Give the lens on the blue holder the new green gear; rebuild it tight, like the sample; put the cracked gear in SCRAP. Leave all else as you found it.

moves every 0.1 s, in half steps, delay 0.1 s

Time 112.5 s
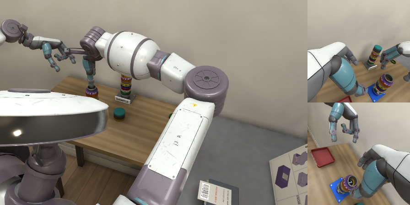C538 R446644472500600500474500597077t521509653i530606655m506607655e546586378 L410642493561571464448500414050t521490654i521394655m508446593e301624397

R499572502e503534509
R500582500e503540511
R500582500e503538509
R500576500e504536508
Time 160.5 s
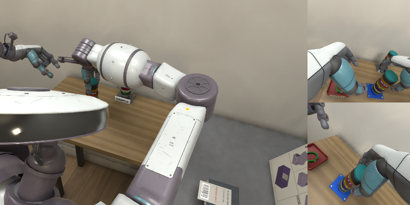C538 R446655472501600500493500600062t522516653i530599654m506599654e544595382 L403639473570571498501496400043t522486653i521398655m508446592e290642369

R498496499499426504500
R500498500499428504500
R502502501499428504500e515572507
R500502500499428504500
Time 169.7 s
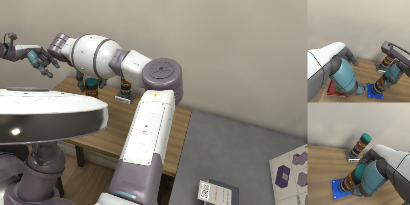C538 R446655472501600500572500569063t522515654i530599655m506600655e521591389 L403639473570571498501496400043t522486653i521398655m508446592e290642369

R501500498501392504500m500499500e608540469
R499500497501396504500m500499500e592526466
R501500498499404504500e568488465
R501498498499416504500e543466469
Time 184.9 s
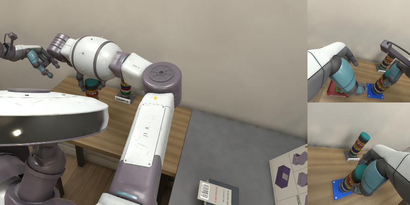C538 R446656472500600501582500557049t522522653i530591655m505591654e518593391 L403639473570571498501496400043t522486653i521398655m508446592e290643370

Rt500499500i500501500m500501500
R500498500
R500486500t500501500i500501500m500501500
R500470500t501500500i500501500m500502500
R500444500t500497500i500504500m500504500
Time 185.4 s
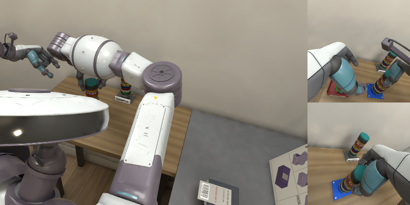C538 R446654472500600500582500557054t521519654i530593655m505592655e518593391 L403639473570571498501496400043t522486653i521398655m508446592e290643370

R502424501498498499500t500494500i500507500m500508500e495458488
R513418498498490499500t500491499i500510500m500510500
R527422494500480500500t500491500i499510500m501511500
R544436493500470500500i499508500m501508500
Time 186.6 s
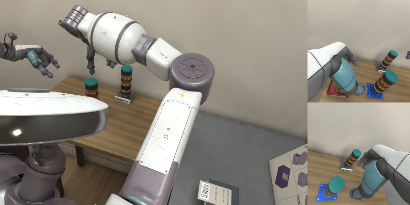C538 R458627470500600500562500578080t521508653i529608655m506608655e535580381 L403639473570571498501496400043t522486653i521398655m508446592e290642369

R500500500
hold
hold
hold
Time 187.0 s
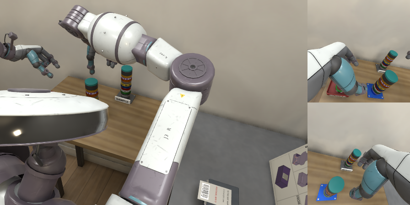C538 R458627470500600500562500579080t521508653i529608655m506608655e535580381 L403639473570571498501496400043t522486653i521398655m508446592e290642370

hold
hold
hold
hold
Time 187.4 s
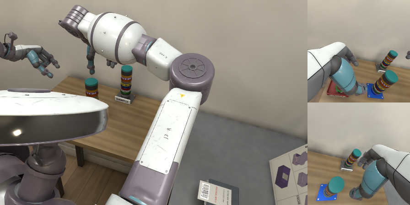C538 R458627470500600500562500579080t521508653i529608655m506608655e535580381 L403639473570571498501496400043t522486653i521398655m508446592e290642370

done
